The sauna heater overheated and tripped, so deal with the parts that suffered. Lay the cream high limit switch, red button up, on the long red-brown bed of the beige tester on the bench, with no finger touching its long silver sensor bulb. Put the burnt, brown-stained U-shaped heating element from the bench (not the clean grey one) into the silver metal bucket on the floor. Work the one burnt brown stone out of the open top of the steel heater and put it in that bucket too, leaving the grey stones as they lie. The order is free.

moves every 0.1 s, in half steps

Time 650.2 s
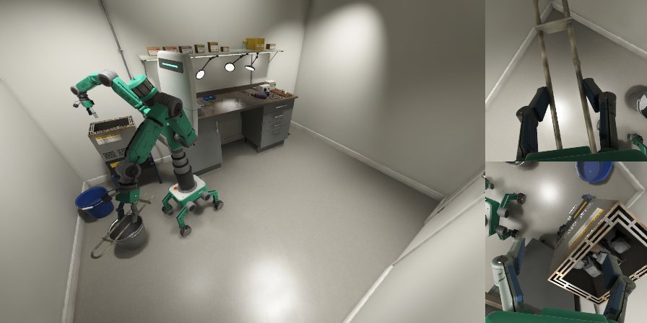C539 R173655600501600500416501555102e252575587 L376667351488587451403500523050e413577444

R462534591502492501500e452532551
R462534591500492500500e452536556
R463534594499494502500e453540557
R464534592501494503500
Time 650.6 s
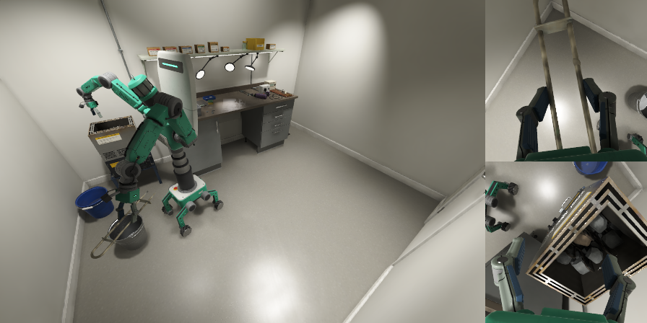C539 R164663619501600499413501550102e242583599 L376667351489587451403500523050e413577444

R466538588502492501500
R467548582502492501500
R468560576
R473570563499496502500
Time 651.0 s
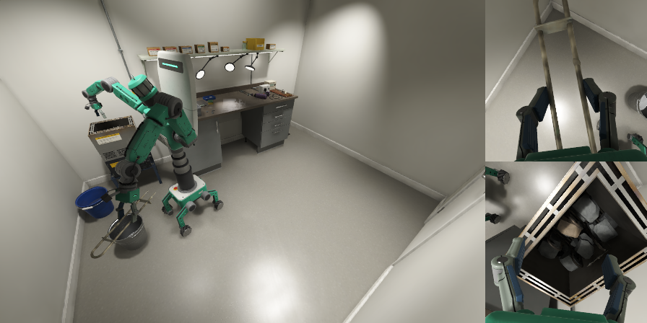C539 R156674637501600500411501546102e233594611 L376666351489587451403500523050e413577444

R479578548
R486574531
R492562519
R497544510
